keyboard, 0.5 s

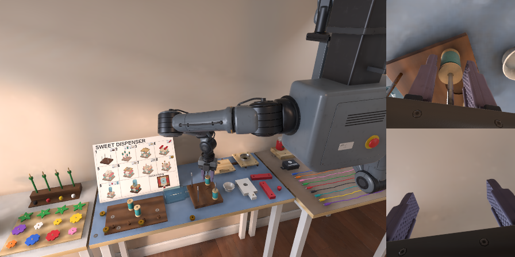R 598 372 1229, -27 -31 91, -87 49 -9, 94. L 62 781 966, 0 100 0, 97 0 -26, 37. Base. Camera 845, -1 44 90, 100 2 0

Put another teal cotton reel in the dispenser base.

L> a1 r28 z10
